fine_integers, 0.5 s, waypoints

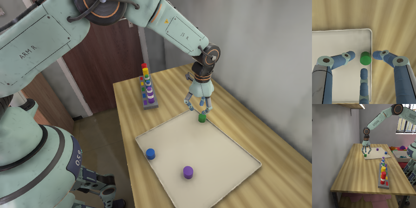R 613 43 69, -1 1 -100, 94 -35 -1, 44, tips 0 -30 147, 26 15 146, -26 15 146. Base. Camera 328 -394 551, 16 74 -66, 95 -30 -11
61261,4285,6906,-25690,-17915,-6,4413,0,-3029,14661,2627,1470,14645,-2570,1510,14637,0,0,0

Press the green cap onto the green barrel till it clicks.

61936,2473,5441,-25741,-17939,-21,4454,0,-3052,14668,2657,1496,14622,-2593,1535,14642,7,10,0
